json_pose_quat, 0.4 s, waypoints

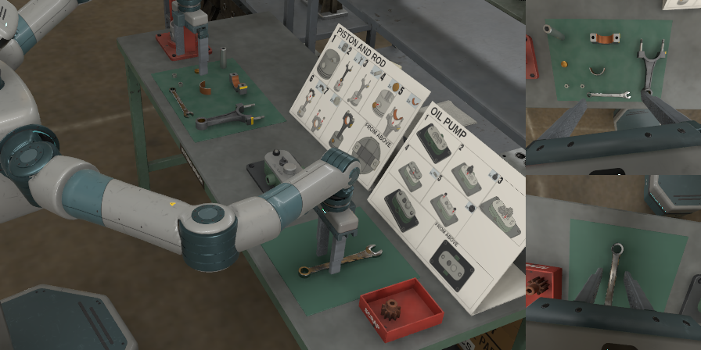R 582 -578 829, -1 0 -100, 16 99 0, 50. L 660 195 954, 0 0 -100, 0 -100 0, 128. Base. Camera -193 -1442 1958, 45 65 -61, 84 -55 2
{"right": {"position": [0.582, -0.578, 0.829], "rotation": [0.003, -0.081, -0.997, 0.000], "gripper": 0.050}, "left": {"position": [0.660, 0.195, 0.954], "rotation": [0.001, -1.000, -0.001, 0.001], "gripper": 0.128}, "base": [0.000, 0.000, 0.000]}

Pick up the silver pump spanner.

{"right": {"position": [0.582, -0.578, 0.817], "rotation": [0.002, -0.081, -0.997, 0.000]}, "left": {"position": [0.660, 0.196, 0.953], "rotation": [0.002, -1.000, -0.001, 0.002]}}
